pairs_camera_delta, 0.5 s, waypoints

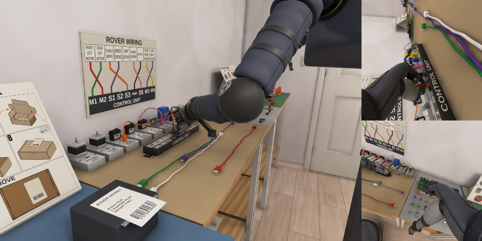R 493 -265 1219, -21 98 -4, -84 -16 53, 96, tips 15 -12 123, 21 106 124, 4 106 125, -13 107 122, -28 104 102. L -25 45 993, -68 55 49, -40 28 -87, 0, tips 10 -37 122, 16 -58 126, 7 -45 63, -10 -43 56, -22 -42 51. Base. Camera 335, 2 -97 -25

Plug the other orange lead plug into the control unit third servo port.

R: position x=-3 y=+0 z=+1 rotation rx=+0.0 ry=+0.0 rz=-0.1 | L: position x=-1 y=+4 z=+1 rotation rx=-1.5 ry=+2.4 rz=+0.6 grip=+6 thumb thumb_x=+0 thumb_y=+5 thumb_z=+0 index index_x=-1 index_y=-5 index_z=+0 middle middle_x=+0 middle_y=+0 middle_z=+0 ring ring_x=+0 ring_y=+0 ring_z=+0 little little_x=+0 little_y=+0 little_z=+0 | base forward=+0 left=+0 turn_left=+0.0
